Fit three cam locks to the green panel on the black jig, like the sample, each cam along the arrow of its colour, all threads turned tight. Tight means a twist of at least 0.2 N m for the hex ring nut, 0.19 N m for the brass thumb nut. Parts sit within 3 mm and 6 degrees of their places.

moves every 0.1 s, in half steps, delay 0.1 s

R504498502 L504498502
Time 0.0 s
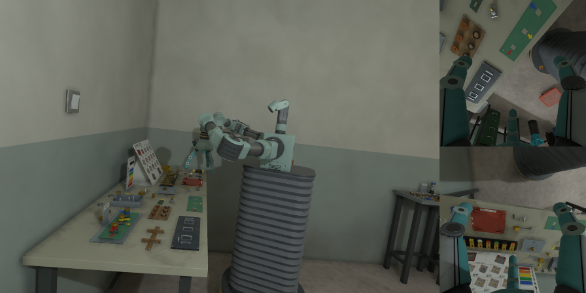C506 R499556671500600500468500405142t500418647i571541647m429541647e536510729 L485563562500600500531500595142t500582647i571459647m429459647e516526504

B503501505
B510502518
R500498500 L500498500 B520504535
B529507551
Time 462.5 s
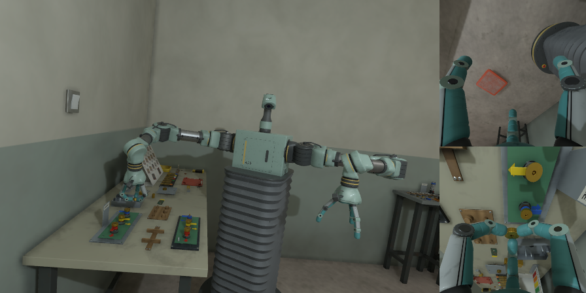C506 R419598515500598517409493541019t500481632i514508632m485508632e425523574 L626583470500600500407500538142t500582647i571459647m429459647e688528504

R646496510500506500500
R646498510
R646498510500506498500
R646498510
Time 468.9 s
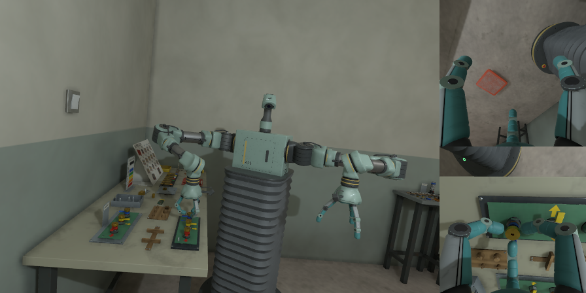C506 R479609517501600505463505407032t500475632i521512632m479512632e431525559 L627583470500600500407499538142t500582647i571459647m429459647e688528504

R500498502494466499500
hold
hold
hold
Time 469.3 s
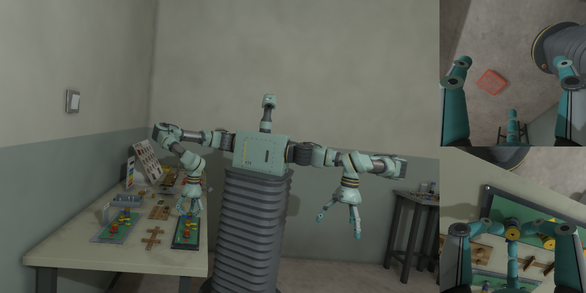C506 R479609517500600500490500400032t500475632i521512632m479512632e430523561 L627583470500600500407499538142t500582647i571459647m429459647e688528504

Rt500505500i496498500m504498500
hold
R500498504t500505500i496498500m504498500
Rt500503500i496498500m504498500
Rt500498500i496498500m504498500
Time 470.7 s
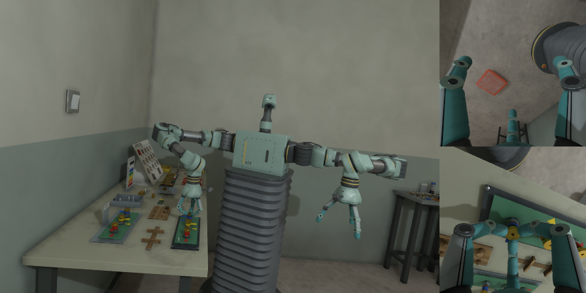C506 R479609517500600500490500400019t500482631i515509632m485509632e430523561 L627583470500600500407499538142t500582647i571459647m429459647e688528504

R500498504500508500500
R500498504500548500500t500505497i490494494m509495494
R500498504500594500500
R500498504500626500500t500506496m510494493
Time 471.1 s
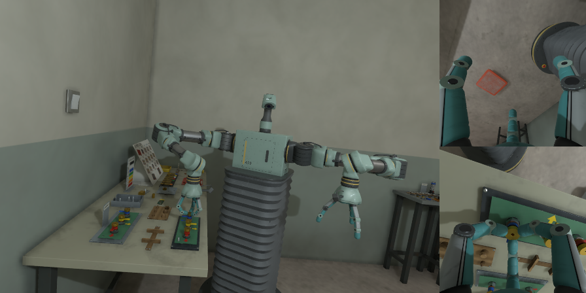C506 R479609517500600500467500406019t500482631i515509632m485509632e430525561 L627583470500600500407499538142t500582647i571459647m429459647e688528504

R500498504500638500500t500507496i488493492m512494492
R500498502500638500500t500508495i487493491m513493491
R500498502500640502500t500509494i486492490m514492490
R500498502500640502500
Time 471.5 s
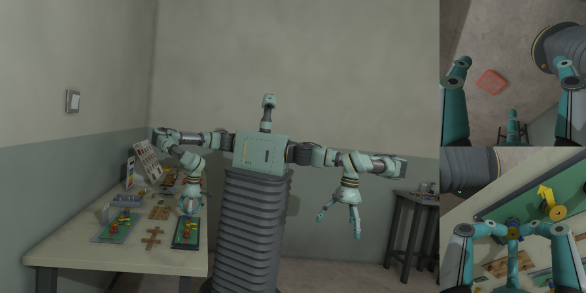C506 R479609517500600500412500453019t500482631i515509632m485509632e429529563 L626583470500600500407499538142t500582647i571459647m429459647e688528504

R500498502498640502500
R500498502498638500500
R500498502498638500500
R500498502500640500500
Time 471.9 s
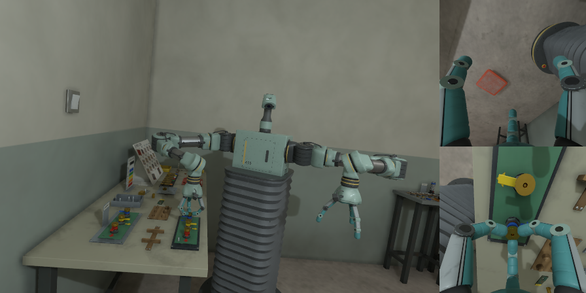C506 R479609517500600500406500535019t500482631i515509632m485509632e429536564 L627583470500600500407499538142t500582647i571459647m429459647e688528504

R500498502500640500500
R500498502500640500500
R500498502500638502500
R500498502500638502500
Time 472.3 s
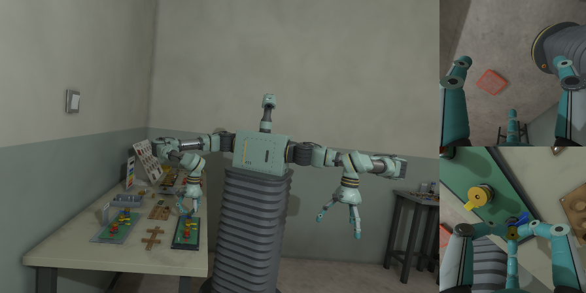C506 R479609517500600500466500594019t500482631i515509632m485509632e429543566 L627583470500600500407499538142t500582647i571459647m429459647e688528504

R500498502500638502500
R500498502500640500500
R500498502500640500500
R500498502500640500500
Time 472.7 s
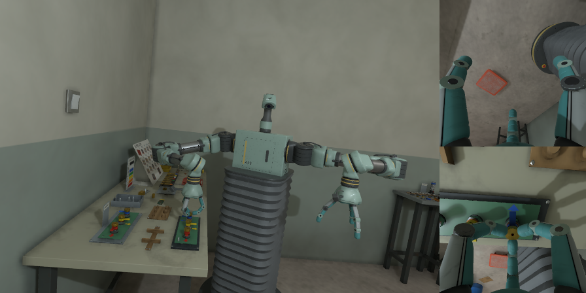C506 R479609517500600501548500588019t500482631i515509632m485508632e430550567 L627583470500600500407499538142t500582647i571459647m429459647e688528504

R500500502500638500500
R500500502500638500500
R498500502500638502500
R498500502500640502500e518550504
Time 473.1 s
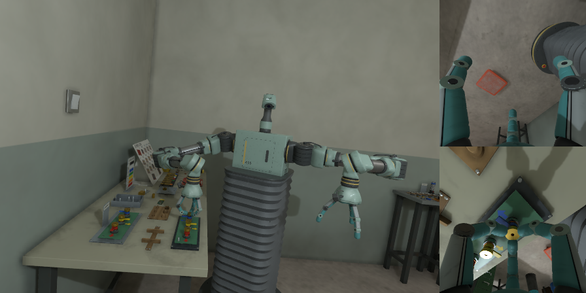C506 R479609517501600500598499522019t500482631i515509632m485509632e431557569 L627583470500600500407499538142t500582647i571459647m429459647e688528504

R500500502500640500500m514493490
R500500504500638500500e514536503
R500500504500628500500e506516503
R500500504500592500500
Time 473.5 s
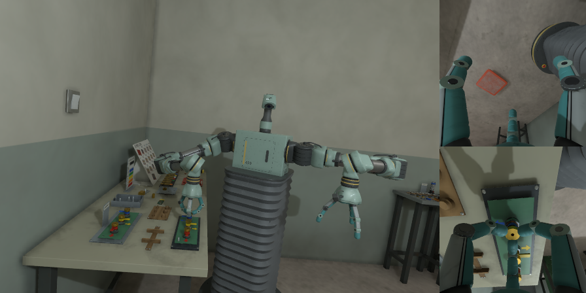C506 R479609517500600500581500441019t500482631i515509632m485509632e434565569 L627583470500600500407499538142t500582647i571459647m429459647e688528504

hold
R500498504500514500500
hold
hold
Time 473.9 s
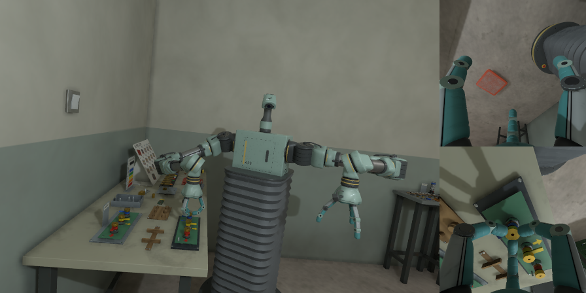C506 R479609517500600500559500419019t500482631i515509632m485509632e435566570 L627583470500600500407499538142t500582647i571459647m429459647e688528504

Rt500507496i489494493m512495493
Rt500503499i496498498m505498498
Rt500499500i501500500m499500500
Rt500498500i502501500m498501500
Rt500496500i503502500m497501500
Rm498501500
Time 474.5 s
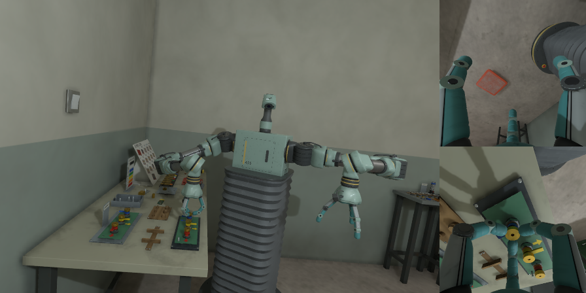C506 R479609517500600500559500419023t500480631i516510632m483510632e435566570 L627583470500600500407499538142t500582647i571459647m429459647e688528504

Ri502501500
hold
R498498502500494500500i501500500m499501500e496492498
R498498502500458500500t500499501i501500500e489468495
R498496502500412500500i501500500m499501500
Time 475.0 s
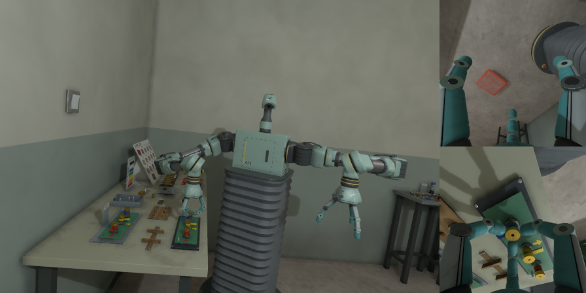C506 R479609517500600500560500420027t500478631i519511632m481510632e434566570 L627583470500600500407500538142t500582647i571459647m429459647e688528504

R500496502500378500500m499501500
R502496502500366498500i501500500
R500498502500364498500
R498498502500364498500
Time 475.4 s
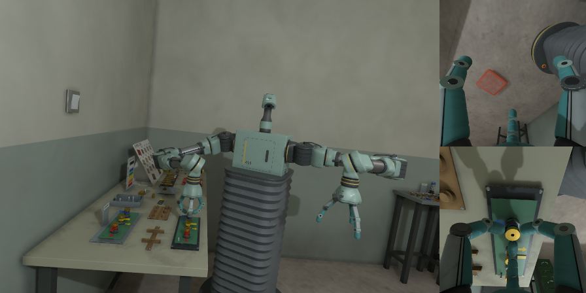C506 R479609517500600501595500470030t500477632i520511632m480512632e432558568 L627583470500600500407500538142t500582647i571459647m429459647e688528504

R498498502498364500500
R500498502498364500500
R500496502500364500500
R500498502500364500500
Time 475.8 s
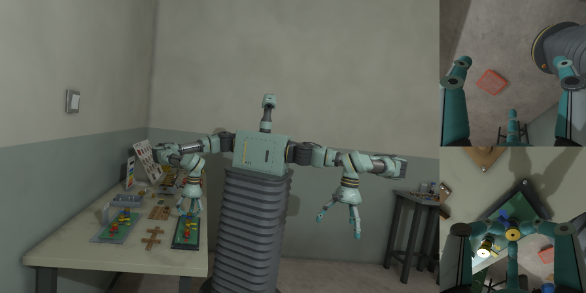C506 R479609517500600500586500551030t500477632i520511632m480512633e430550567 L626583470500600500407500538142t500582647i571459647m429459647e688528504

R500498502500364500500
R500498502500364498500
R500496502500364500500
R500498502500364500500
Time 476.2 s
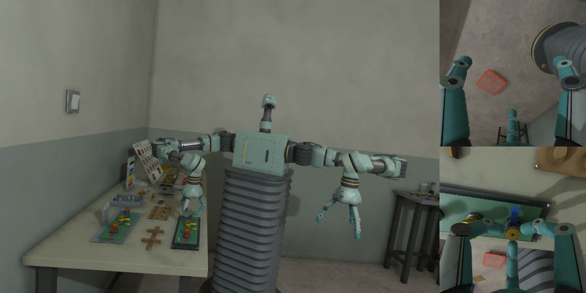C506 R479609517500600500520500598030t500477632i520511632m480512633e429543566 L627583470500600500407500538142t500582647i571459647m429459647e688528504

R500498504500364500500
R500498504500364500500
R500496502500364500500
R500498502500362498500
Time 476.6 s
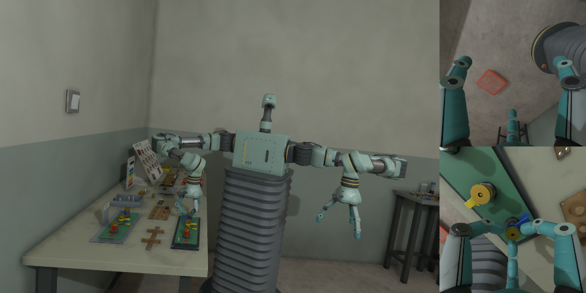C506 R479609517499600500433500574030t500477632i520511632m480512633e429535564 L627583470500600500407500538142t500582647i571459647m429459647e688528504

R500498502500362498500
R498498502500364500500
R500498502500364500500
R500498504500364500500
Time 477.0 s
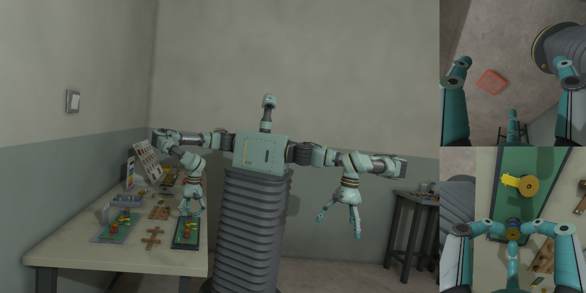C506 R479609517500600500400500509030t500477632i520511632m480512633e429530563 L627583470500600500407500538142t500582647i571459647m429459647e688528504

R500498504500364500500
R500498502500364500500
R500498502500364500500
R500498502500364500500
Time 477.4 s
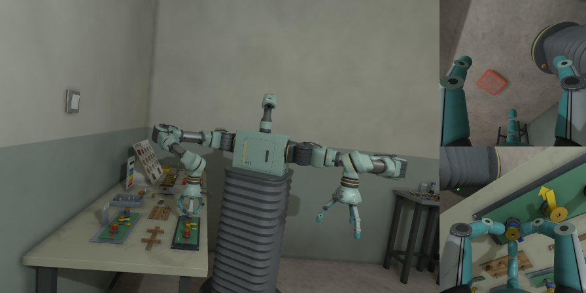C506 R479609517500600500426499433030t500477632i520511632m480512633e430524561 L627583470500600500407500538142t500582647i571459647m429459647e688528504

R500498502500364500500
R500496502500368500500
R498496502500404500500
hold
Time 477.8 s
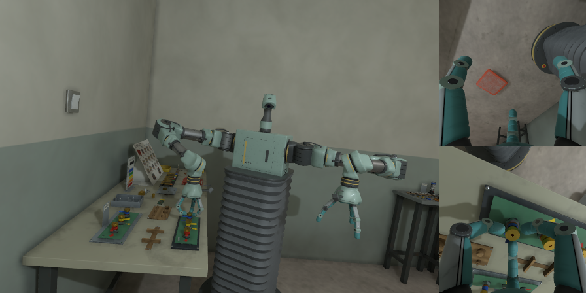C506 R479609517500600499500499400030t500477632i520511632m480512633e432518558 L627583470500600500407500538142t500582647i571459647m429459647e688528504

hold
hold
R500498504500500500500
Rt500504500i497499500m503498500
R502500504t500505500i496498500m504498500
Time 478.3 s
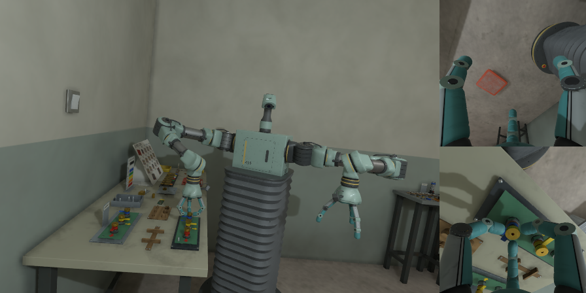C506 R479609517500600500522500402030t500477632i520511632m480512633e432516558 L627583470500600500407500538142t500582647i571459647m429459647e688528504

Rt500505500m504498500
Rt500504500i496498500m504497500
Rt500498500i496498500m500499500
Rt500499500i499500500m501499500
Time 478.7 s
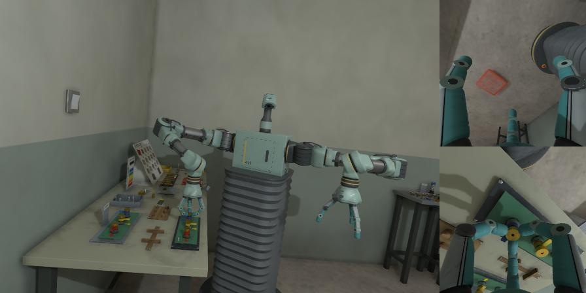C506 R479609517500600500522500402021t500481633i516509633m483510633e432517558 L627583470500600500407500538142t500582647i571459647m429459647e688528504

R500500502500506500500t500503498i495497497m506497496
R500500502500544500500t500508496i491494493m511494493
R500500502500592500500t500507496i492495494m510495494
R500498504500628500500t500507496i491495494m510494494
R500498504500640500500t500508495i489495493m511493492
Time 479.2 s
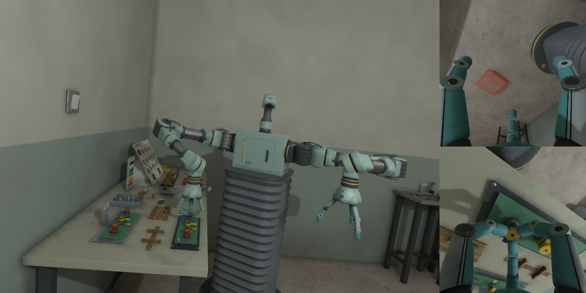C506 R479609517500600500489500401019t500482632i515508632m484509632e431520559 L627583470500600500407499538142t500582647i571459647m429459647e688528504

R500498504500642500500t500509495i488494492m513492491
R500500504500644500500t500510494i486493490m514491490
R500500504498644500500t500509494
R500500504498644500500
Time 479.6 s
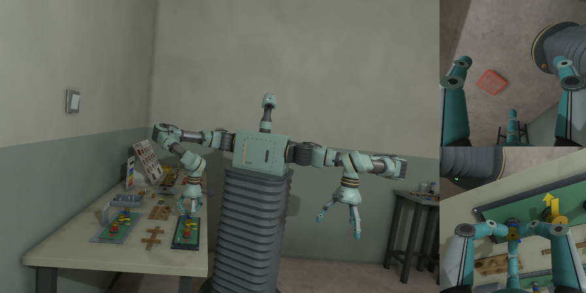C506 R479609517500600500423500436019t500483632i515509632m484509632e430525561 L627583470500600500407499538142t500582647i571459647m429459647e688528504

R500498504500644500500
R500498504500644500500
R500500504500644500500
R500500504500642502500
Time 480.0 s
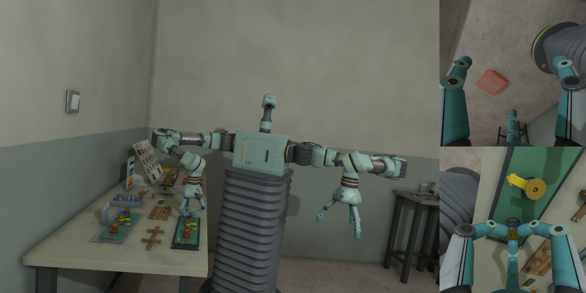C506 R479610517500600500402500518019t500483632i515509632m484509632e429532563 L626583470500600500407500538142t500582647i571459647m429459647e688528504

R500500504500642500500
R502500504500644500500
R502500504500644500500
R502500504500644500500
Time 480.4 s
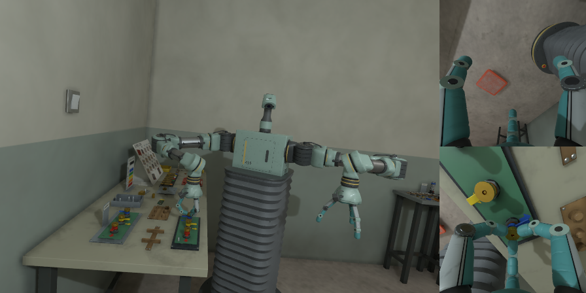C506 R479610517500600500451500587019t500483631i515508632m484509632e429539565 L627583470500600500407499538142t500582647i571459647m429459647e688528504

R502500504500642500500
R502500504500642502500
R502500502500642500500
R502500502500644500500
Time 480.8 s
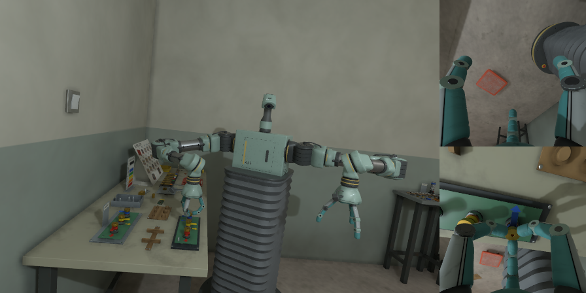C506 R479610517500600500536500593019t500482632i515508632m484509632e429546567 L626583470500600500407500538142t500582647i571459647m429459647e688528504

R500500502500644500500
R500500502500644500500
R500500502500644500500
R500500502500644500500
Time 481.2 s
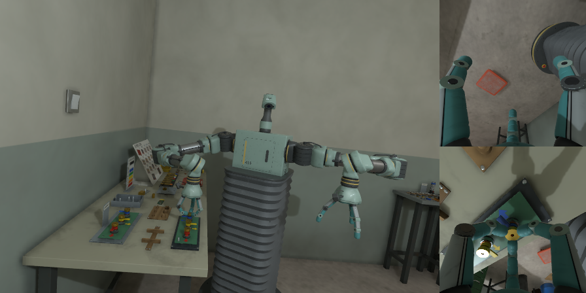C506 R479610517500600500595500531019t500482631i514508632m484509632e430553568 L627583470500600500407499538142t500582647i571459647m429459647e688528504

R500500502500642500500
R500500502500642500500
R500500502500642500500
R500500502500638500500
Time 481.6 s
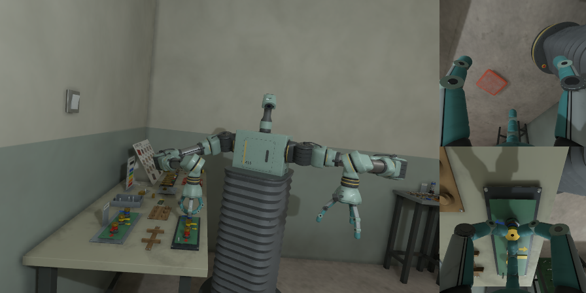C506 R479610517500600500585500447019t500482631i514508632m484509632e433561569 L627583470500600500407499538142t500582647i571459647m429459647e688528504

R500500502500600500500
R498500502500552500500
hold
hold
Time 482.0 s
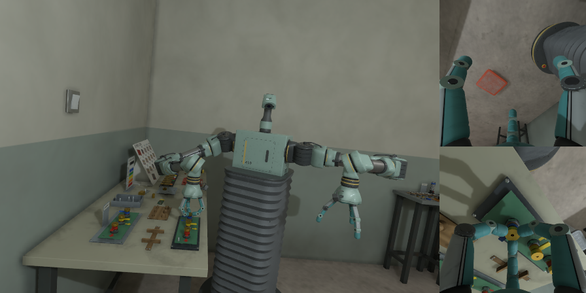C506 R479610517501600500535500406019t500482631i514508632m484509632e435567570 L627583470500600500407499538142t500582647i571459647m429459647e688528504

Rt500508496i489495493m512494493
Rt500503498i495498497m505497497
Rt500499500i501500500m499500500
Rt500498500i502501500m498501500
Rt500497500i502501500m497501500
R500498504t500496500i503502500m497502500
hold
